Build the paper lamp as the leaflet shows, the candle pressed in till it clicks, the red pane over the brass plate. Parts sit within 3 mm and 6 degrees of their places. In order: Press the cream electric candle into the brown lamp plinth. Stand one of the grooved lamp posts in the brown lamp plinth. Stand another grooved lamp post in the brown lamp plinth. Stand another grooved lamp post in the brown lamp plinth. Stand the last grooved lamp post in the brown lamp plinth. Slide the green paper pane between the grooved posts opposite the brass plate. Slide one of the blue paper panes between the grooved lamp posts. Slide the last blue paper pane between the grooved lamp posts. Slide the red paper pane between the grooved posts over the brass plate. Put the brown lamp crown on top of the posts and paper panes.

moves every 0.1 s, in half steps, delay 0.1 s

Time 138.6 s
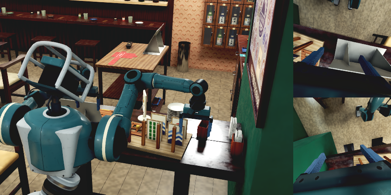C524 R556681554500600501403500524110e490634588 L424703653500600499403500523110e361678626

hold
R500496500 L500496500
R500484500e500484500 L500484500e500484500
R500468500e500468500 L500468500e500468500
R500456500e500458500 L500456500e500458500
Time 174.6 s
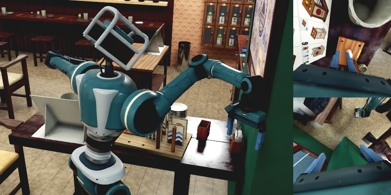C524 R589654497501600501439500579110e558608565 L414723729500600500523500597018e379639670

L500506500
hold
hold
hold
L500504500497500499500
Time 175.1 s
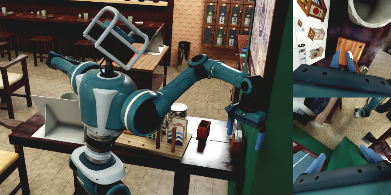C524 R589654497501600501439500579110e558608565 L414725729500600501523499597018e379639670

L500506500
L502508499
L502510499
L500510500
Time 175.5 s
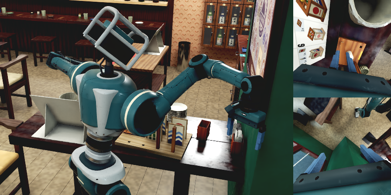C524 R589654497501600501439500579110e558608565 L414726729501600500523500597018e380639671

L498510501
L500510500
L500510500
L500510500
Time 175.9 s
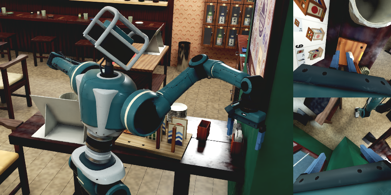C524 R589654497501600501438500579110e558608565 L414728729500600499523500597018e381640671

L500510500
L500510500
L500510500
L500510500
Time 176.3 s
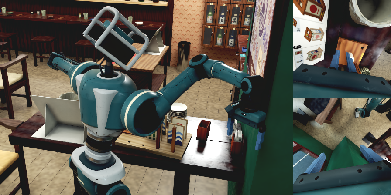C524 R589654497501600501438500579110e558608565 L414731729501600500523500597018e381640672

L500508500
hold
L500500500
hold
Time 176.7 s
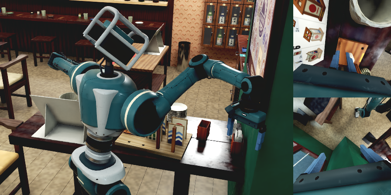C524 R589654497501600501438500579110e558608565 L414731729500600500523500597018e382641672

hold
hold
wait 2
L500500500498500501524
hold
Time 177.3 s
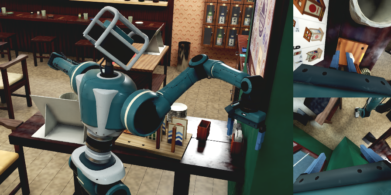C524 R589654497501600501439500579110e558608565 L414731729501600500523500597018e381641672

hold
hold
hold
hold
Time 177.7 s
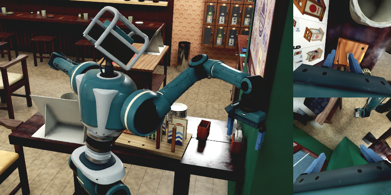C524 R589654497501600501439500579110e558608565 L414731729500600499523501597042e382641672

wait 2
L500476500
L500446500502500499500
L499420498
L505406496502498499505
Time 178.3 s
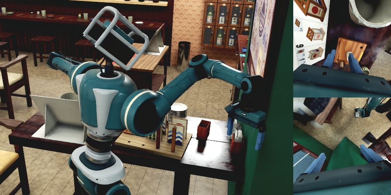C524 R589654497501600501439500579110e558608565 L414726729500600499523501597042e380639671

L530416483500490500500
L558436468500480500500
L579466455500474500500
L589488449500470500500
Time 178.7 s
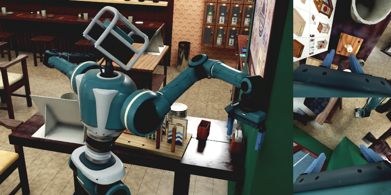C524 R589654497501600501439500579110e558608565 L421708726501600501515499599047e376636667

L592500445498468501500
L591502443497468499500
L591502442499468498503
L590500440499468498500
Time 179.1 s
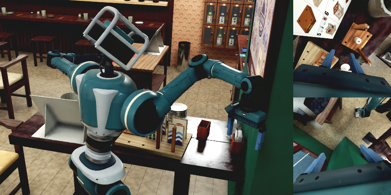C524 R589654497501600501439500579110e558608565 L443706712500600500488500599047e382639672

L589500438499468498497
L587500439500468500500
L587500437500468500500
L586500435499468498500
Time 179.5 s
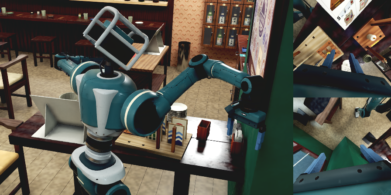C524 R589654497501600501439500579110e558608565 L461706700500600501467499595044e389644678

L585500433499466498500e570526534
L582500432498466501500e576526532
L580498431498468501500
L578502427499468498500
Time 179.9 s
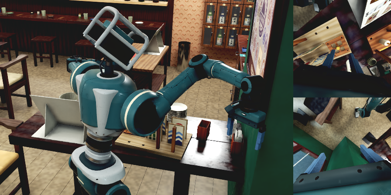C524 R589654497501600501439500579110e558608565 L479706685500600501445499583044e405651685

L578500427499468498500
L577500423499468498500
L577500423500468500500
L574500422500468500500e602518497
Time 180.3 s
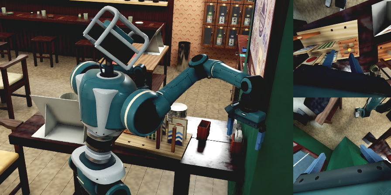C524 R589654497501600501438500579110e558608565 L499706667500600501424499565044e431660689

L573500420499468498500
L572500421499468498500
L567508425499470498500
L559518433500474500500
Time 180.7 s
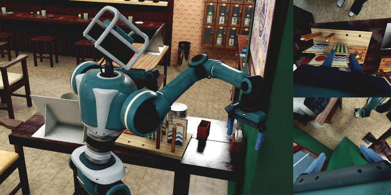C524 R589654497501600501439500579110e558608565 L513706652500600501412499548044e448662687

L537530457500482500500
L517536482499492498500
L503524497
L500508500
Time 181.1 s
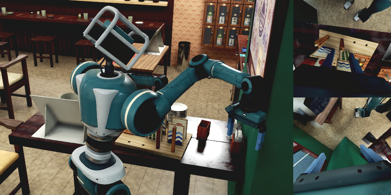C524 R589654497501600501438500579110e558608565 L522712642499600501406499535044e460667681

hold
hold
L498524501498500501500
L498550501
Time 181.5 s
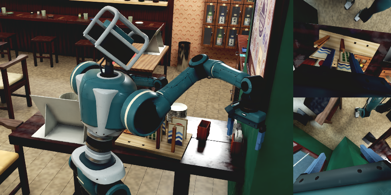C524 R589654497501600501439500579110e558608565 L522714642500600501406500535044e460668681

L500570500e490524496
L502578499e491526493
L500568500e493526492
L500548500
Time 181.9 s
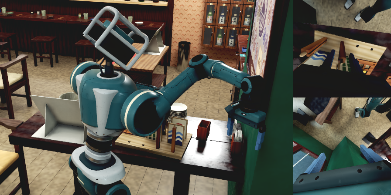C524 R589654497501600501439500579110e558608565 L522729641499600500406499535044e458673680

L500524500
hold
L500500500
L500500500499500498460
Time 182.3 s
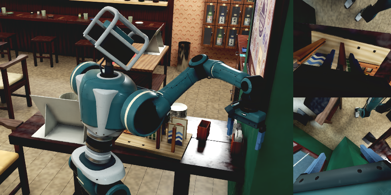C524 R589654497501600501439500579110e558608565 L522734641499600500406500535044e457676679

L500500500499500498460
L500500500500500500460
L500500500500500500466
hold
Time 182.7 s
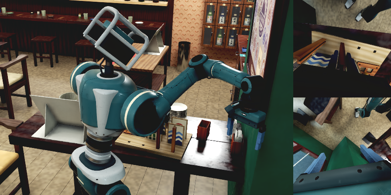C524 R589654497501600501439500579110e558608565 L522734641500600500406500535021e457676679

hold
hold
hold
L500474500
L500446500
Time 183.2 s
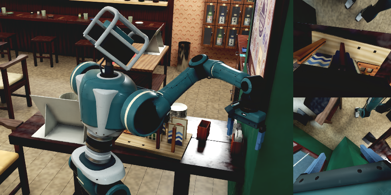C524 R589654497501600501439500579110e558608565 L522732641500600500406500535018e457675679

L500422500
L500406500501500502500
L500396500e517454510
L498396501e516442513
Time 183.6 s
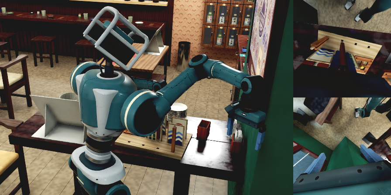C524 R589654497501600501439500579110e558608565 L522712642500600500406500535018e460667682

L487400512500504500500e498422522
L475410528501510502500e478414526
L456434550501518502500e447438528
L441462567500524500500e420470526
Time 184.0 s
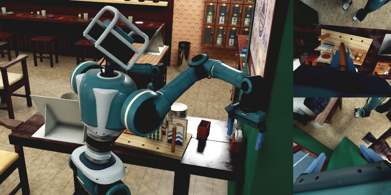C524 R589654497501600501438500579110e558607565 L518694646500600501408500540018e458654686

L434484577498528501500e403490522
L431496580501528502500e398494515
L428502579501528502500e402492508
L430500578501528502500
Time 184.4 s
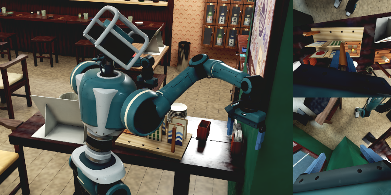C524 R589654497501600501438500579110e558607565 L503691663500600500419500558018e438649690

L431500580501528502500
L429500581500530500500
L429500581500530500500
L429500581503528501500
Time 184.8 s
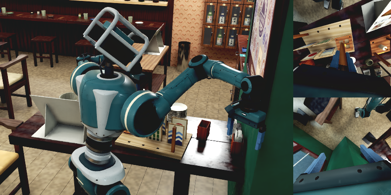C524 R589654497501600501439500579110e558608565 L485691683500600500436500577018e411647688

L431500580503528501500
L431500580501530502500e436484476
L430500578500530500500
L431500580502528499500
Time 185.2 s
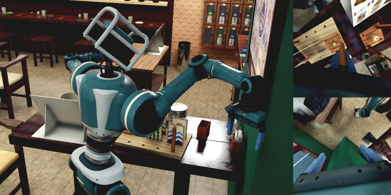C524 R589654497501600501439500579110e558608565 L472691698500600500452500588018e400645684

L431500580503528501500
L430500578501530502500
L430500578501530502500
L431500580500528500500
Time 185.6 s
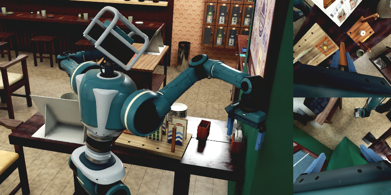C524 R589654497501600501439500579110e558608565 L456691716500600500472500596018e392643679

L431500580500528500500
L430500578503530501500
L430500578503530501500
L431502580503528501500
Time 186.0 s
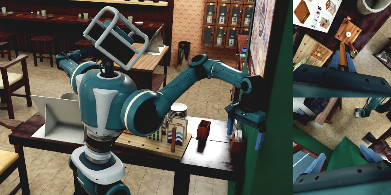C524 R589654497501600501438500579110e558608565 L440691734500600500494500600018e390643678

L433510579501528502500
L436520576501528502500
L448540564502524499500
L459562549502518499500
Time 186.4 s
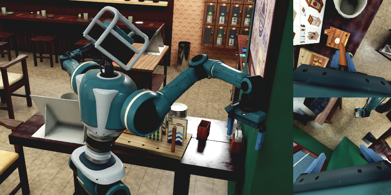C524 R589654497501600501438500579110e558608565 L425694750500600500515500599018e395644681

L476576531503512501500
L490584517503506501500
L499588507
L501584502
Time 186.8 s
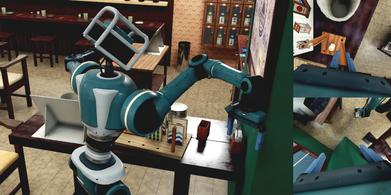C524 R589654497501600501439500579110e558608565 L420711756500600501522499598018e400649684

L502568499
L502548499
L500524500
hold
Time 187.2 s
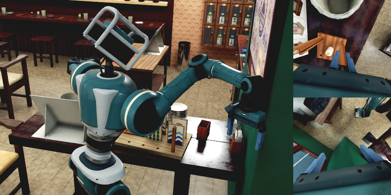C524 R589654497501600501439500579110e558608565 L420725756500600501522499598018e403654684

hold
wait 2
L502502499
L504506498
L503510497
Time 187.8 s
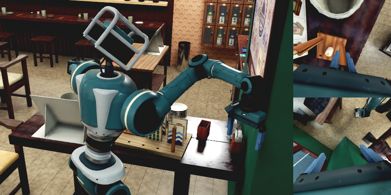C524 R589654497501600501439500579110e558608565 L420725756501600501522499598018e403654684

L501510497
L497510499
L500510500
L501510502
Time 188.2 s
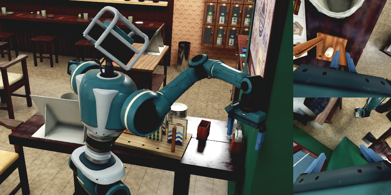C524 R589654497501600501438500579110e558608565 L420728756500600501522499598018e403655684

L500510500e507498506
L500510500
L500508500
L500510500
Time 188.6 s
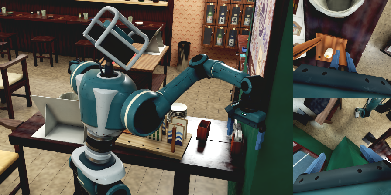C524 R589654497501600501438500579110e558608565 L420730756500600501522499598018e404654685

L500510500
L502510499
L502510499
L500508500
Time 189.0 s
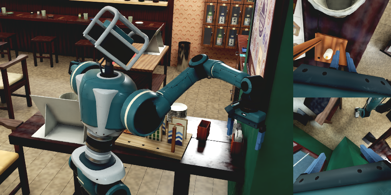C524 R589654497501600501438500579110e558608565 L420731756500600501522499598018e405655685

L500500500
hold
hold
hold
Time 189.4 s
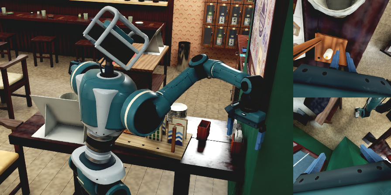C524 R589654497501600501439500579110e558608565 L420731756501600501522499598018e405655685

hold
hold
L500500500500500500524
hold
hold
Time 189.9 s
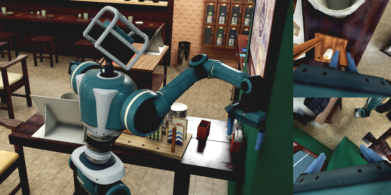C524 R589654497501600501439500579110e558608565 L420731756500600501522499598026e405655685

hold
hold
hold
hold
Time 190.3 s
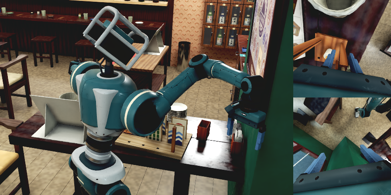C524 R589654497501600501439500579110e558608565 L420731756500600501522499598042e405655685

hold
L500476500498502501500
L500448500
L502422499
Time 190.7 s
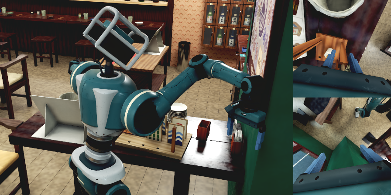C524 R589654497501600501439500579110e558608565 L420728756500600500523500597042e405655685

L504408494500500500505
L523414476
L543434457498500501500
L561464438498502501500
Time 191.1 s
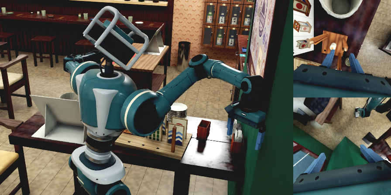C524 R589654497501600501439500579110e558608565 L424709752500600500523500597047e398648683

L570490428
L575500424
L577500423499502498503
L577502423499504498500
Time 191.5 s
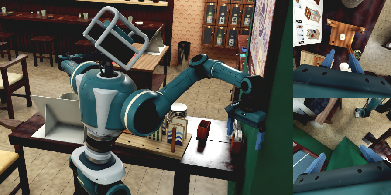C524 R589654497501600501439500579110e558608565 L439706737499600500524500597047e392645680

L577502423498504501495
L578502425
L578502425497502499500
L575502424
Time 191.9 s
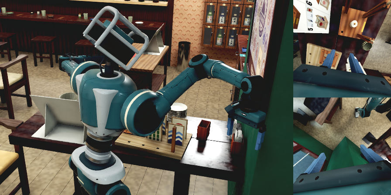C524 R589654497501600501439500579110e558608565 L456706720499600500526500597044e393646680

L575500424499502498500e528506517
L575500424500504500500
L576500426
L576500426
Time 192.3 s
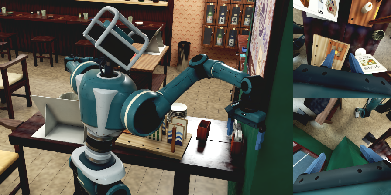C524 R589654497501600501439500579110e558608565 L475706701499600500528500596044e403649685

L575500424497502499500
L575500424499504498500
L576500426
L576500426500502500500
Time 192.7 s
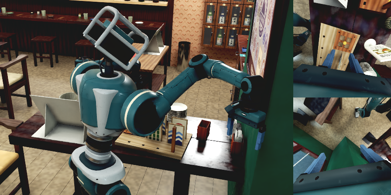C524 R589654497501600501439500579110e558608565 L490706687500600500530500595044e413653688

L575500424
L573500425498502501500e590512502
L573500425497504499500
L576500426499504498500
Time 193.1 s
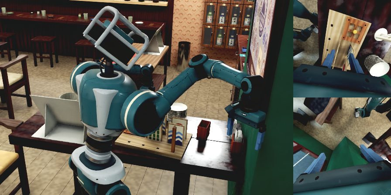C524 R589654497501600501439500579110e558608565 L507706670499600500531501595044e432657690

L575500424
L575500424500502500500
L575500424
L574500427499502498500
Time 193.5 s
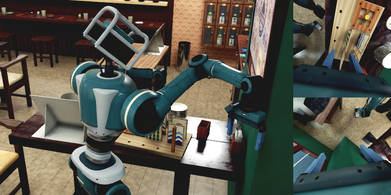C524 R589654497501600501439500579110e558608565 L526706651499600499533501594044e459660684

L572502428499504498500e587498458
L570508428
L563516438
L540530460
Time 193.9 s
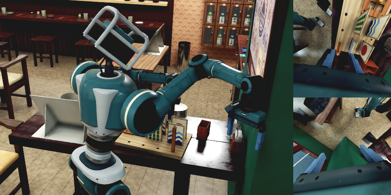C524 R589654497501600501439500579110e558608565 L541708636499600499535501594044e477661674

L516536485
L503524497500502500500
hold
hold
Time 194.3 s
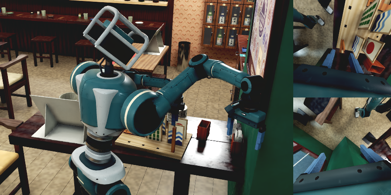C524 R589654497501600501438500579110e558608565 L543713634499600499536501593044e479663672

hold
L499524503501498497500
L501550502
L501570502
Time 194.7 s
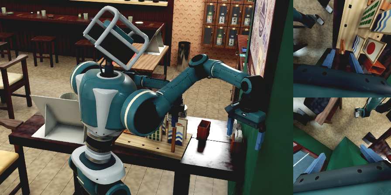C524 R589654497501600501438500579110e558608565 L543717634500600500535500594044e479664672

L501578502
L500568500
L500548500
L500524500
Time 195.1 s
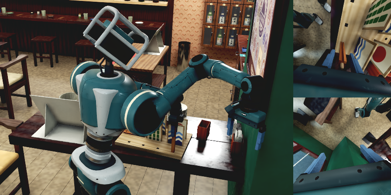C524 R589654497501600501439500579110e558607565 L543733634500600500535500594044e477672669

hold
hold
L500498500500500500460
L501500502500500500460
